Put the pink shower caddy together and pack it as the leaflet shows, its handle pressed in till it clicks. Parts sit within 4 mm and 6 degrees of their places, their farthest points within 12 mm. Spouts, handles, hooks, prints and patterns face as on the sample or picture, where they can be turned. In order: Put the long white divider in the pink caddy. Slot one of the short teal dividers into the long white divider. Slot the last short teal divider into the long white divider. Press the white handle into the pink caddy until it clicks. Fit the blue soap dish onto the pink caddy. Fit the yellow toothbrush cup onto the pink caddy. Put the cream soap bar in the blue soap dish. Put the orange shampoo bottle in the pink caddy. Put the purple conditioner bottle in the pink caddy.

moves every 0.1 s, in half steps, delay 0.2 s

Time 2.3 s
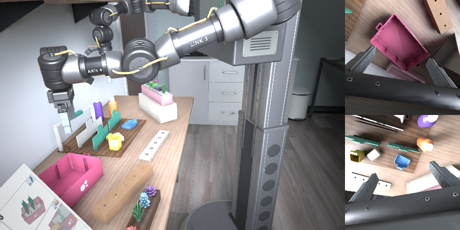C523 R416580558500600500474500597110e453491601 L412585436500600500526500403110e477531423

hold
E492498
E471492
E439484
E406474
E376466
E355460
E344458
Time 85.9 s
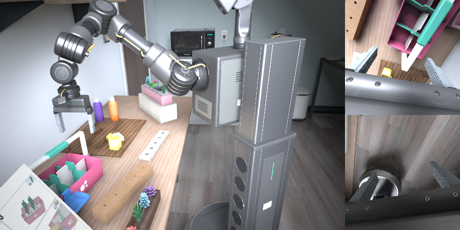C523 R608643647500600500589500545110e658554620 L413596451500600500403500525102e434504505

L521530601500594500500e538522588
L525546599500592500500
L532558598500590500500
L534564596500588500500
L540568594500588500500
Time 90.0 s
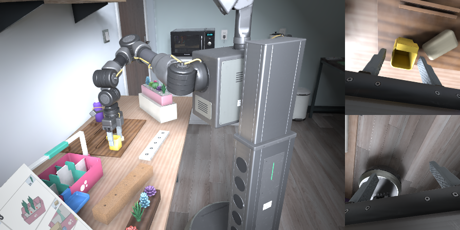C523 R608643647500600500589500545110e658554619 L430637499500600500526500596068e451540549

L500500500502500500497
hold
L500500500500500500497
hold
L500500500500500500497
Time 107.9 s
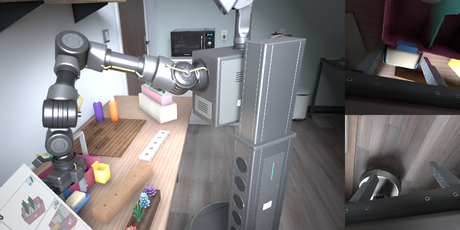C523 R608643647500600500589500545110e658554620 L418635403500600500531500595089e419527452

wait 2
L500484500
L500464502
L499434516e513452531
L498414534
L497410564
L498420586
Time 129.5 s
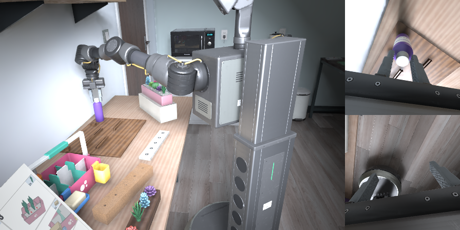C523 R608643647500600500589500545110e658554619 L388617579500600500599500514031e437541537

hold
L500500500500500500496
hold
L500500500500500500496
hold
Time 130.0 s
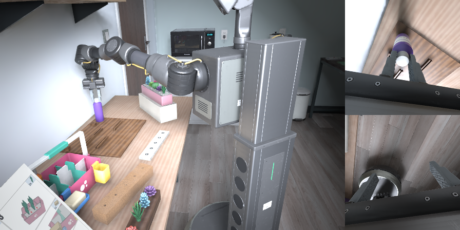C523 R608643647500600500589500545110e658554619 L388617579500600500599500514025e437541537

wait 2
L500486500
L502468496500498500500
L513442483500484500500
L526426463500466500500
L545434442500444500500
L554456424500428500500
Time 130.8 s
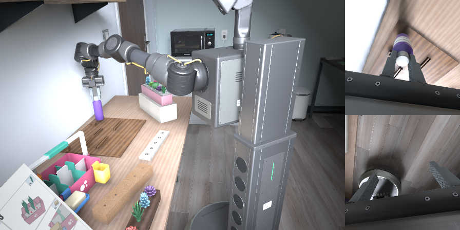C523 R608643647500600500589500545110e658554620 L390609576500600500597500523025e442532539

L562478413498414500500
L562486405498408500500
L564488405498408500500
L565486401498408500500
L559486401498408500500
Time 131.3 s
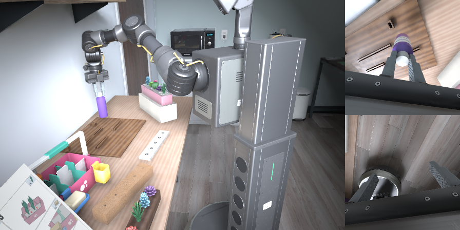C523 R608643647500600500589500545110e658554620 L403603557500600501562499579025e463516547

L551486400498408500500
L535488396498408498500
L521488393500408498500
L507490386500408498500
L499490386500408500500
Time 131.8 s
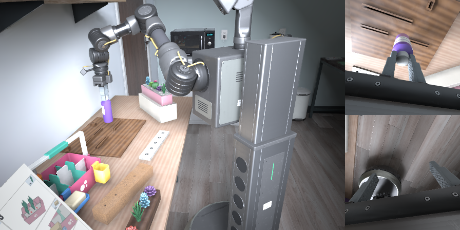C523 R608643647500600500589500545110e658554620 L414599533500600501491499600025e471507545

L495488384498408500500e462470452
L493488384498408498500e458468448
L493486386500408498500e455470444
L493488386500408500500e453474442
L489488389500410500500e453478438
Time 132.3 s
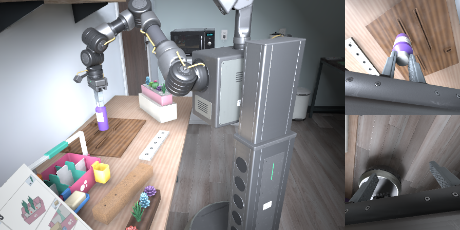C523 R608643647500600500589500545110e658554619 L413597508500600500430500571025e462500534

L485488395498410500500e453482434
L470486407498410500500
L454486422500410500500
L441486429500408500500
L435488431500408500500
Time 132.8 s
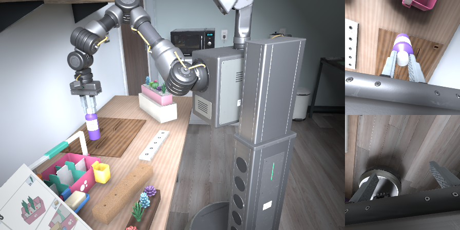C523 R608643647500600500589500545110e658554619 L409595484500600500400500503025e451496519

L439490423500408500500
L448492414500410502500
L462496410500416502500
L472498413500424500500
L483502435500444500500
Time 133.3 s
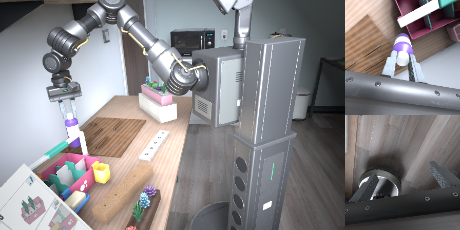C523 R608643647500600500589500545110e658554620 L395593465500600500425500434025e440495499

L490502455500462500500
L495500478
L498496492500492500500
hold
hold
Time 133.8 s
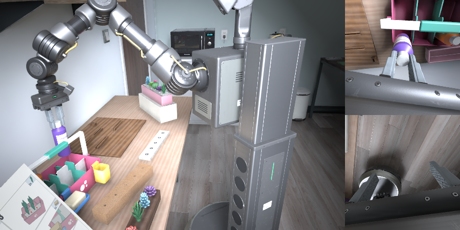C523 R608643647500600500589500545110e658554619 L391594453500600500452500412025e437495490

hold
L510506498500502502500
L520516495
L524536493500502500500
L520550495
L512564497
